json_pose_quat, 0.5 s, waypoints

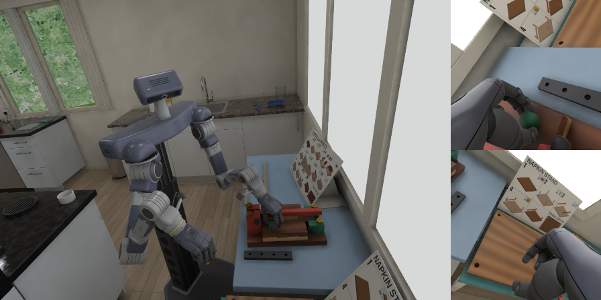R 414 -360 242, 0 0 -100, 99 17 0, 18, tips 15 24 125, 16 69 125, 7 44 74, -10 40 66, -22 39 59. L 504 5 96, 0 0 -100, -97 23 0, 23, tips 14 -29 125, 24 -66 126, 7 -67 126, -10 -41 66, -21 -39 59. Base. Camera 820 -789 887, -48 76 -43, 87 47 -13
{"right": {"position": [0.414, -0.360, 0.242], "rotation": [0.000, 0.643, 0.766, -0.001], "gripper": 0.018, "thumb": [0.015, 0.024, 0.125], "index": [0.016, 0.069, 0.125], "middle": [0.007, 0.044, 0.074], "ring": [-0.010, 0.040, 0.066], "little": [-0.022, 0.039, 0.059]}, "left": {"position": [0.504, 0.005, 0.096], "rotation": [0.001, -0.619, 0.785, -0.002], "gripper": 0.023, "thumb": [0.014, -0.029, 0.125], "index": [0.024, -0.066, 0.126], "middle": [0.007, -0.067, 0.126], "ring": [-0.010, -0.041, 0.066], "little": [-0.021, -0.039, 0.059]}, "base": [0.000, 0.000, 0.000]}

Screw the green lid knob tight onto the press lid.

{"right": {"position": [0.414, -0.359, 0.242], "rotation": [-0.002, 0.643, 0.766, 0.000], "gripper": 0.017, "thumb": [0.015, 0.023, 0.125], "little": [-0.021, 0.039, 0.059]}, "left": {"position": [0.505, 0.006, 0.095], "rotation": [0.001, -0.264, 0.964, 0.000], "gripper": 0.006, "thumb": [0.017, -0.041, 0.120], "index": [0.023, -0.059, 0.124], "middle": [0.006, -0.060, 0.123], "ring": [-0.010, -0.041, 0.061], "little": [-0.020, -0.039, 0.056]}}
